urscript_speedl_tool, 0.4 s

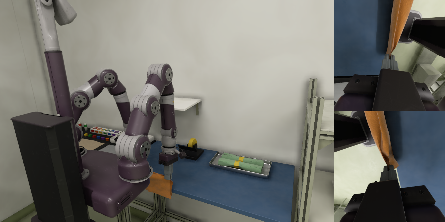R -31 591 930, -8 99 -14, 56 16 82, 4. L -233 590 1065, -8 99 -14, -55 -17 -82, 3. Base. Camera 1480, -2 27 96, 100 6 0

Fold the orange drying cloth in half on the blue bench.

speedl(in_tool([0.001, 0.083, 0.030, -0.15, 0.02, 0.04]), a=5) # right
rq_move(239) # right
speedl(in_tool([0.001, -0.092, 0.030, 0.14, -0.02, 0.03]), a=5) # left
rq_move(252) # left
set_base([0.000, 0.000, 0.000])
